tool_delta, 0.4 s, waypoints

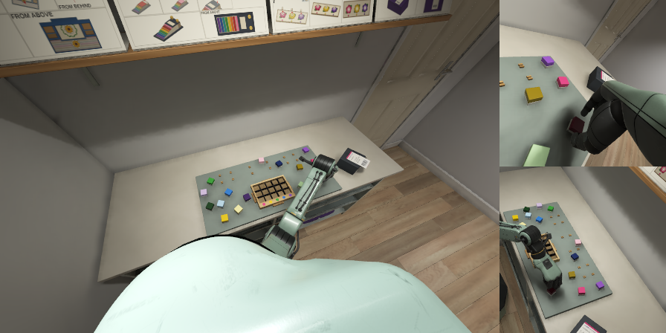R 369 744 496, 0 100 -1, 76 0 65, 25, tips 19 25 148, 20 87 150, 8 52 89, -13 49 79. Base. Camera 826, 0 79 61, 100 0 0

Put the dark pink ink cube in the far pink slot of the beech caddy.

R491514512500500495501t500500500i500500500m500500500r500500500 B500500500
